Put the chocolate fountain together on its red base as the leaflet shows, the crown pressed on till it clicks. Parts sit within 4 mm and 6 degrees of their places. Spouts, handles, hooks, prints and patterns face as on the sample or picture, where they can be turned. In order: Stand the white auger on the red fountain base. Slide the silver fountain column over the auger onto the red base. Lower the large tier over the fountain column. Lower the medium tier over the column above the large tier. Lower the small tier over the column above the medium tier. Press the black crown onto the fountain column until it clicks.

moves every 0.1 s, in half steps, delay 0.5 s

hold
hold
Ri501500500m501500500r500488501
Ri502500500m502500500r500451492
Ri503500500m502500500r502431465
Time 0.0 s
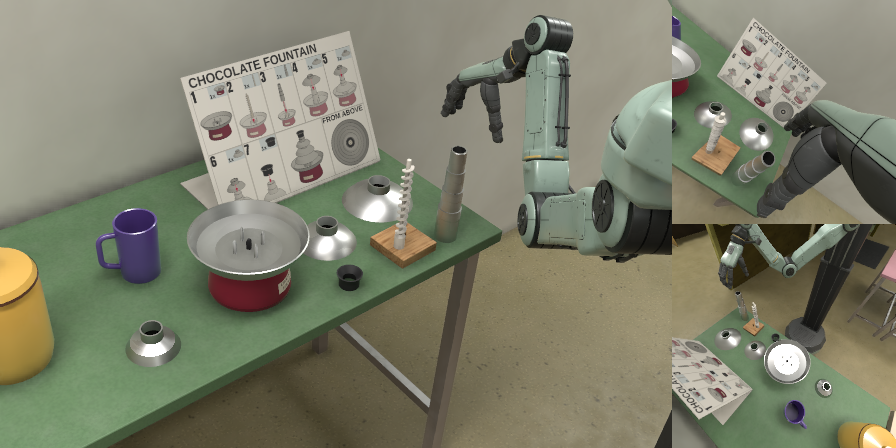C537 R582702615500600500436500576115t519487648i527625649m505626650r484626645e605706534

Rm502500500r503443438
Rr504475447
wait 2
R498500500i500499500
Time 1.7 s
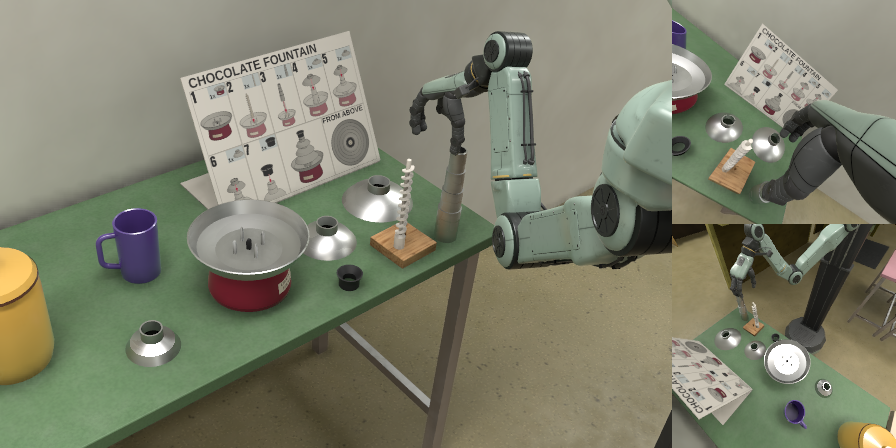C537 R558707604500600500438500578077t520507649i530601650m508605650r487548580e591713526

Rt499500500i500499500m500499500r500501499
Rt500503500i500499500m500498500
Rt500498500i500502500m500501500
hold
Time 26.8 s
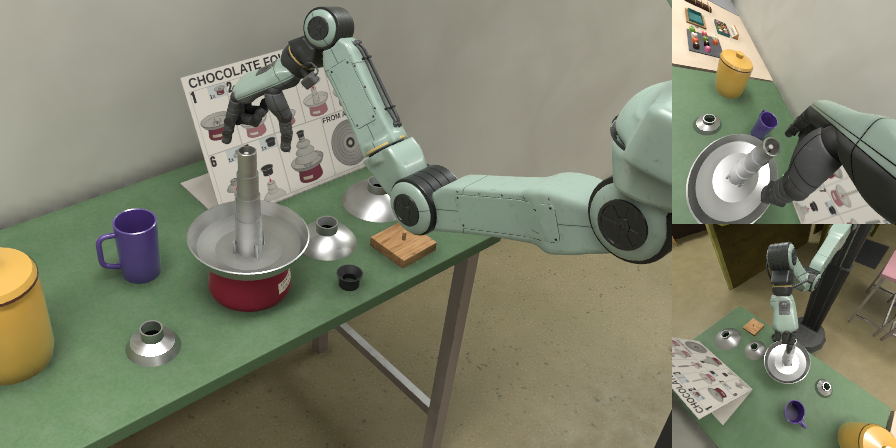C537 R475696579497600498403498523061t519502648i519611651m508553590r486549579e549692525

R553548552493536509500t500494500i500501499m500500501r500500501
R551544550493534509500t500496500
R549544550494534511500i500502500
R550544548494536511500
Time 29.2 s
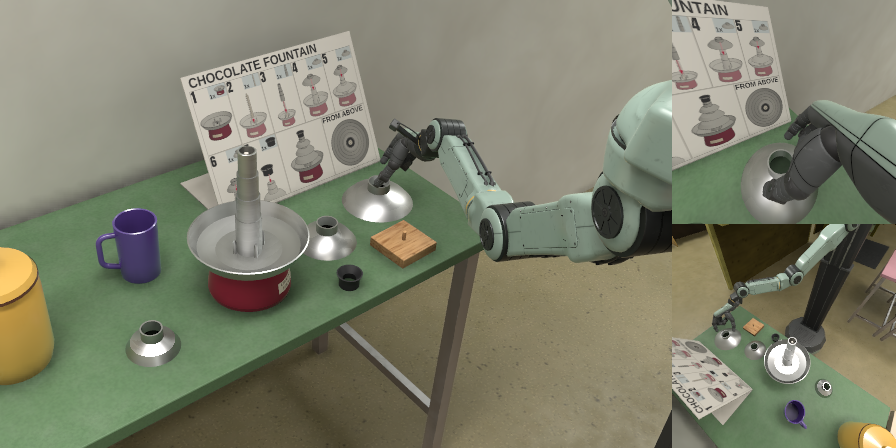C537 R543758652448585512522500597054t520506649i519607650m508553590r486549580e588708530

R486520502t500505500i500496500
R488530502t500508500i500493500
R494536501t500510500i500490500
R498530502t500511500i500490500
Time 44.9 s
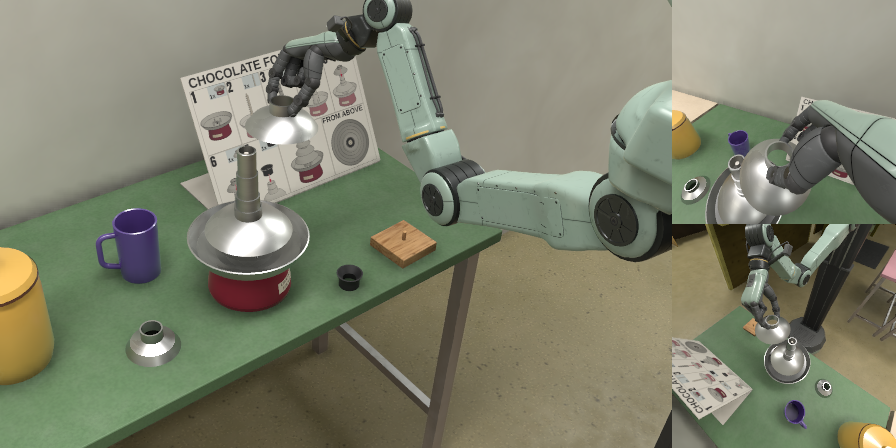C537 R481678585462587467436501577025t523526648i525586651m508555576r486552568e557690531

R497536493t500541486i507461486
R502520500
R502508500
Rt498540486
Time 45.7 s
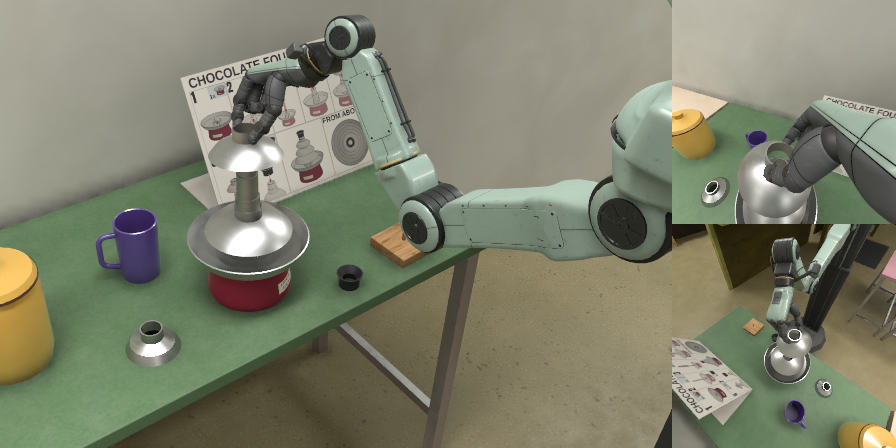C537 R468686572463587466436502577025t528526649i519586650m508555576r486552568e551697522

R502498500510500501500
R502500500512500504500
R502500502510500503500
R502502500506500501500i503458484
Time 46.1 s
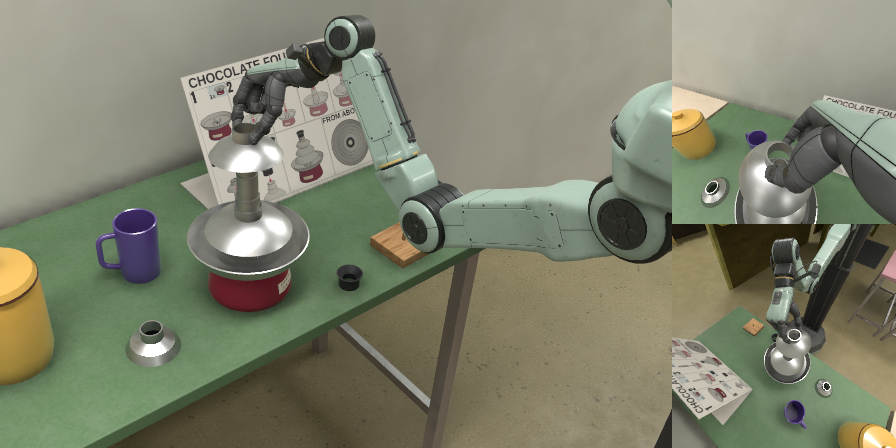C537 R468686572463587466436502577025t526526649i519586650m508555576r486552568e551697522

hold
hold
Ri508460485
hold
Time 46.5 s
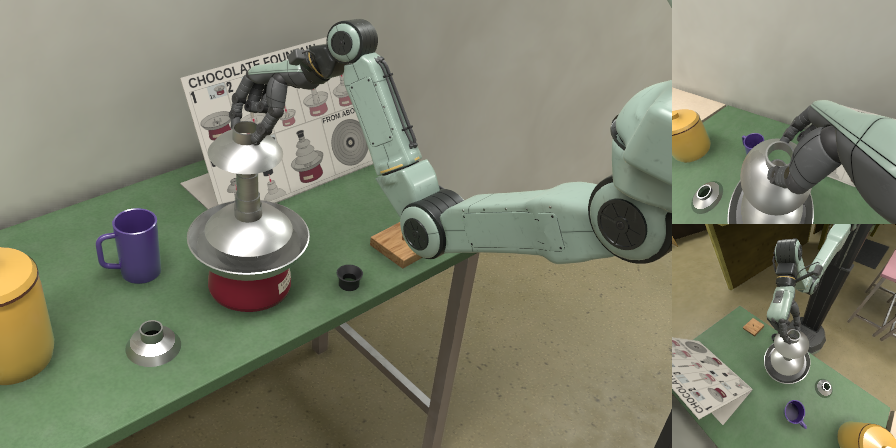C537 R468686572461588473436495576025t521527648i524587650m508555576r486552568e552700520

hold
R500514500496500499500
R498532498494500499500
R498552498496500499500
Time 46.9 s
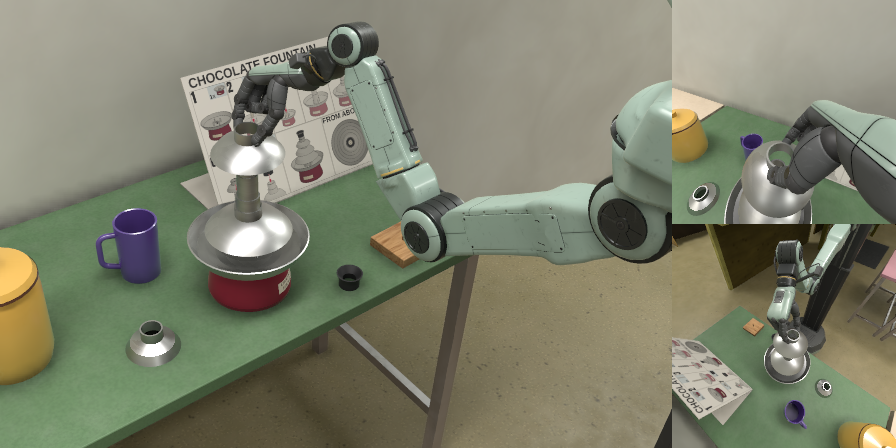C537 R468686572461588474436494576025t522526649i519586650m508555576r486552568e552700520

R498562498
R500556500
R500542500
R502522500t502540486i507459485
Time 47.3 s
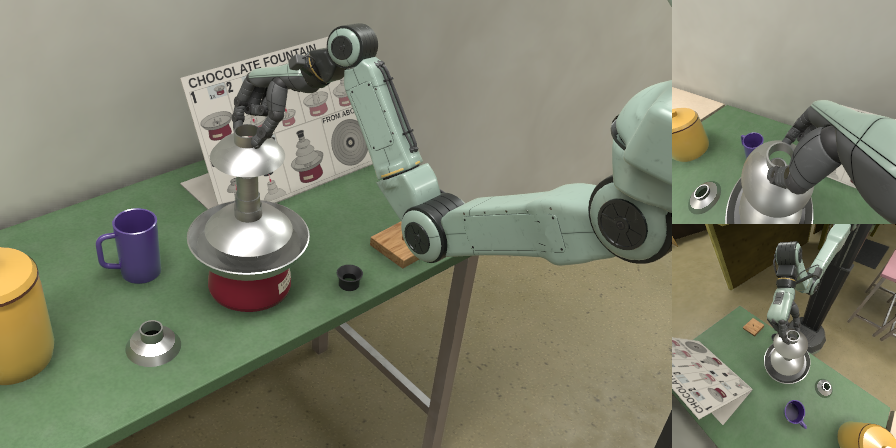C537 R468691572461588472436496576025t522526649i519586650m508555576r486552568e552701519

hold
R500498500
hold
Rt509539486i499458483
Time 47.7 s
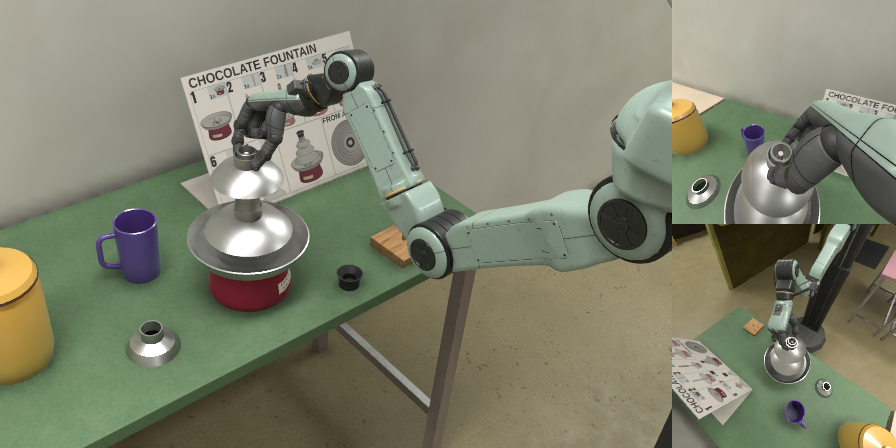C537 R468702572462588471436497576025t522526649i520586650m508555576r486552568e555707515

Rt511539486
R500498500498500500500
R500500500493500495500t512539486i499458483
R502504500487500490500
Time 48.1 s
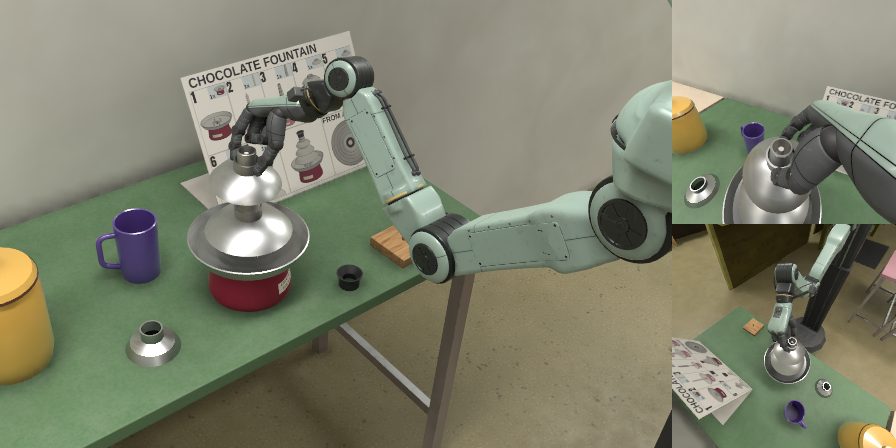C537 R468703572462588472436497576024t516527648i528586651m508555576r486552568e556708515

R502508500489500490500
R500510500t505541486i507460486
R500512500
Rt501541486
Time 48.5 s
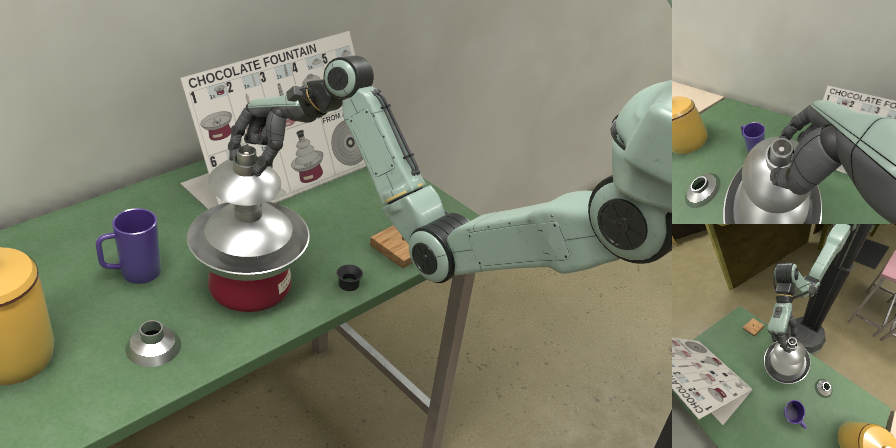C537 R468703572463588469436500577025t519526648i525587651m508555576r486552568e555707516

R500498500
hold
R498500500500500500500t499540486i507460485
hold
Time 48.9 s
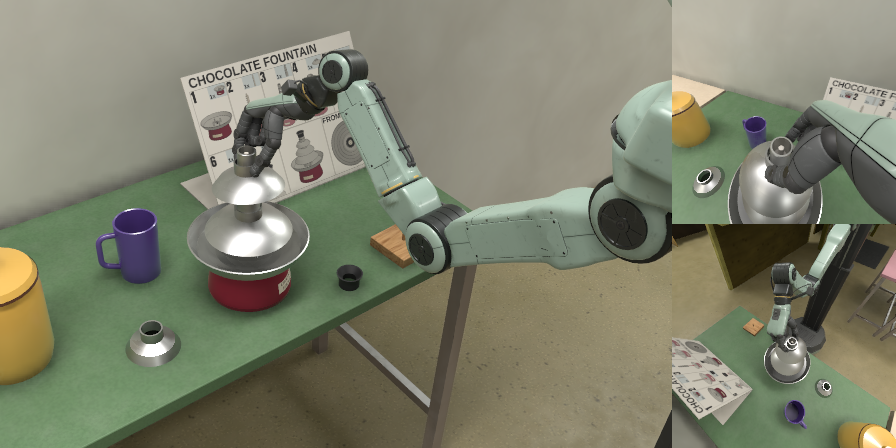C537 R468704572466588466436505576025t527526649i519586650m508555576r486552568e554705517

hold
hold
R500498500
R500496500
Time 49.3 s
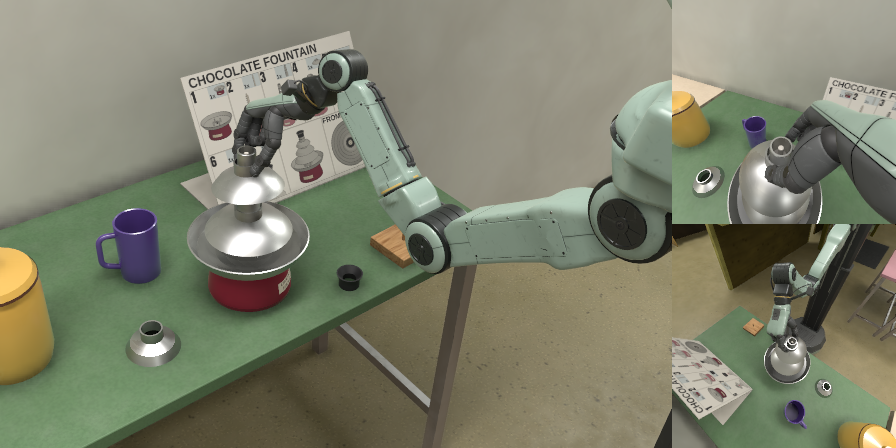C537 R468704572467588466436505576025t525526649i519586650m508555576r486552568e554705517

R502494500502500502500
R502494500509500507500t500540486i507459485
R504498499513500508500
R502506498507500505500
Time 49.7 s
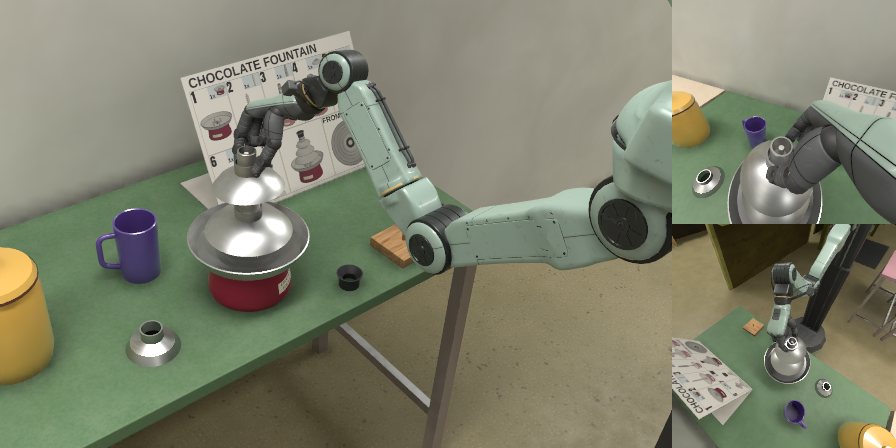C537 R468704572467588466436505576025t524526649i520586650m508555576r486552568e554705517

R500510498
R500510500
R500512502
R500512500
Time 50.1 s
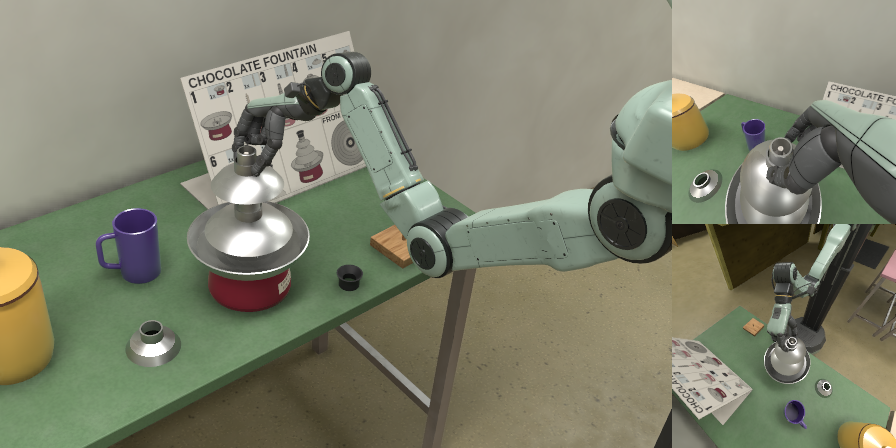C537 R468703572463588471436499577025t521526648i521587650m508555576r486552568e555707515

R502510500
R502510500
R500510500
R500510500
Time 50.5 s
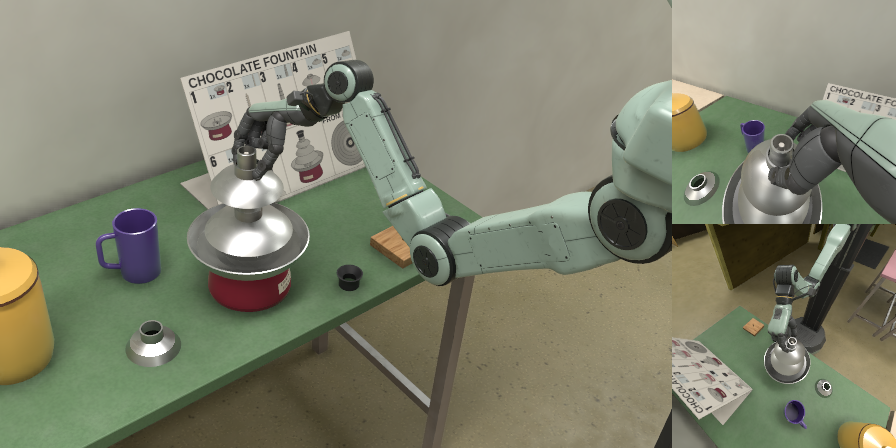C537 R468706572462588471436498576025t520526648i522587650m508555576r486552568e556709514

R500508500
R502508500
R502510500t505540486
R500512500
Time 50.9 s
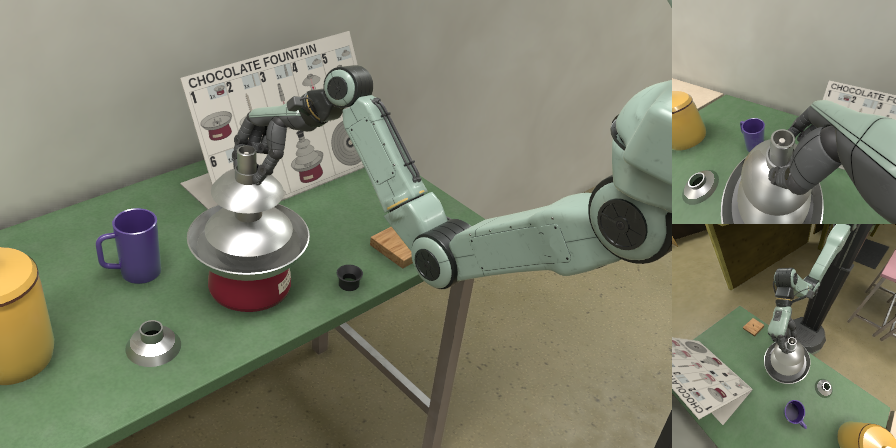C537 R468708572462588471436498577025t520526648i522587650m508555576r486552568e557710513

R500512500
R500510500
R500508500
R500508500
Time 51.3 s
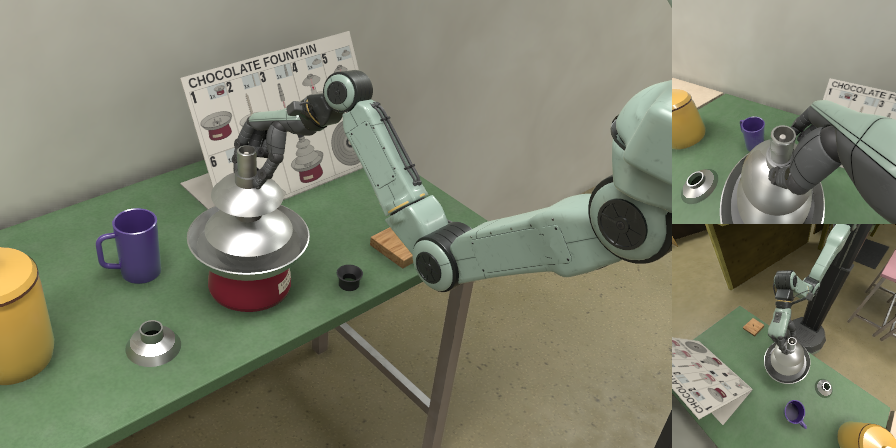C537 R468711572462588471436498577025t520526648i522587650m508555576r486552568e558711513

R502510500
R502510500
R500510500
R500510498
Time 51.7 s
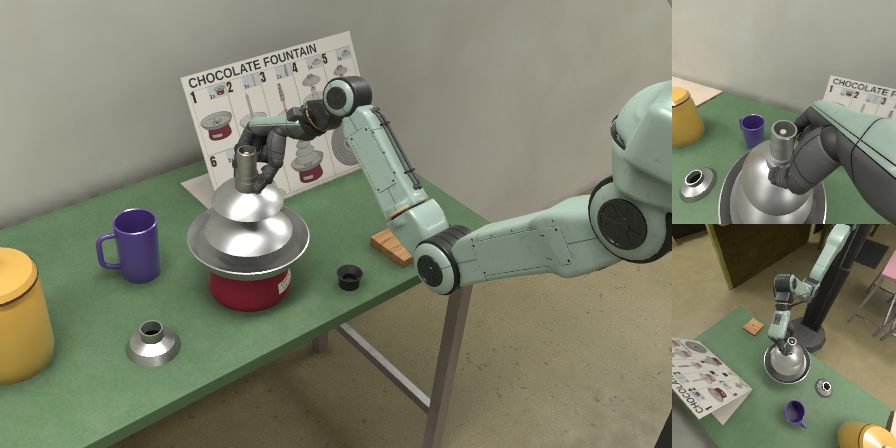C537 R468713572462588471436498577025t520526648i522587650m508555576r486552568e558712512

R500510498
R500510500t506540486
R500510500
R500498500
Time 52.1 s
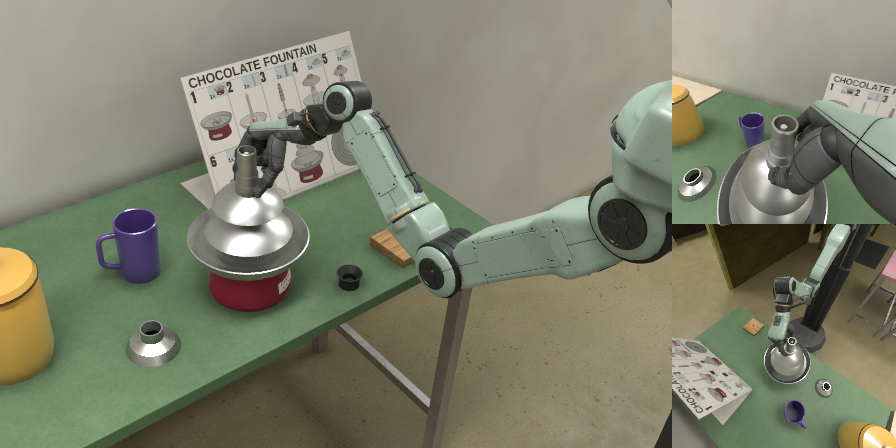C537 R468716572462588471436498576025t520526648i522587650m508555576r486552568e559713511

hold
hold
hold
hold
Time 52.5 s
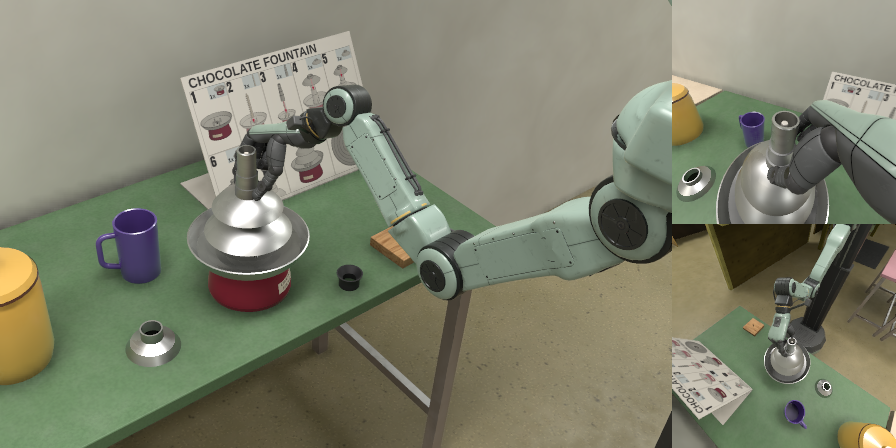C537 R468717572462588471436497577025t523526648i522587650m508555576r486552568e559714511

hold
Rt501527493i502472492
Rt500506499i500493499
R502496498t500499500i501500500
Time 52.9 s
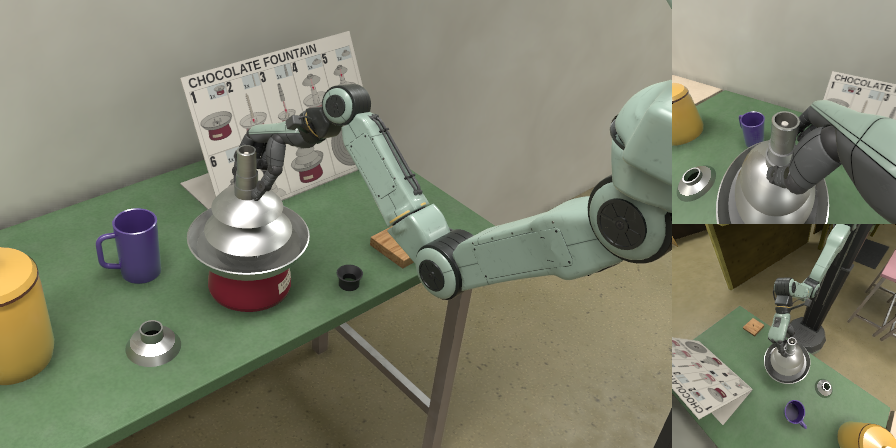C537 R468717572463588471436498576025t523526648i521587650m508555576r486552568e559713511

R504494501i502501500
R505494505i501500500
R509492507t501500500i501500500
R507480505t500497500i500503500
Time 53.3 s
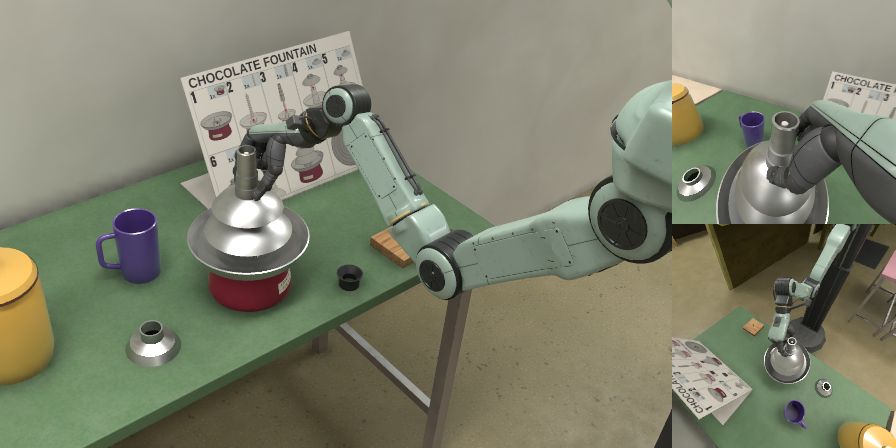C537 R468717572462588471436498577026t523525649i519587650m508555576r486552568e559713511

R502464500t499492500i500507500m500499505r500498504
R498438498t498490500i499510500m500498509r500497507
R498418498t497490500i498510500m500498509r500497508
R498410498m500500507r500499507
